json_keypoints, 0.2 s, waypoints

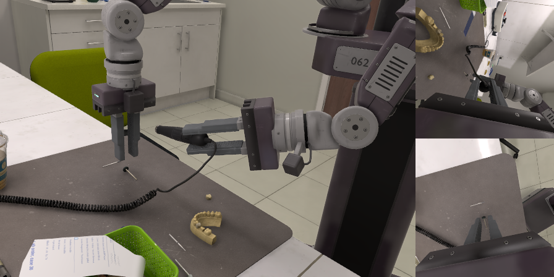R 435 -504 49, 0 0 -100, -92 39 0, 20. L 458 -342 129, 21 -95 -24, 9 -23 97, 26. Camera 966 -87 393, -83 -37 -42, -44 90 7
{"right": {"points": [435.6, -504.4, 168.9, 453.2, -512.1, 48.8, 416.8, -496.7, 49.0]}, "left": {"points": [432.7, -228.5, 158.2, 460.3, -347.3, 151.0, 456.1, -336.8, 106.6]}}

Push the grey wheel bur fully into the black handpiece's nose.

{"right": {"points": [436.2, -503.0, 168.9, 453.5, -511.8, 48.8, 418.0, -494.4, 48.9]}, "left": {"points": [432.4, -228.2, 158.5, 458.8, -344.1, 139.1, 457.0, -339.5, 119.7]}}
